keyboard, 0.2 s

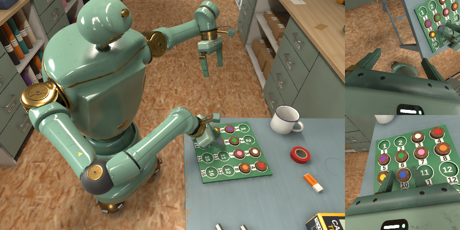R 172 681 515, 71 69 15, 19 1 -98, 48. L 167 557 786, 20 92 -33, -60 -15 -79, 110. Camera 709, 0 73 69, 100 0 0

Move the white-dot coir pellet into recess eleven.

R> d1 r9
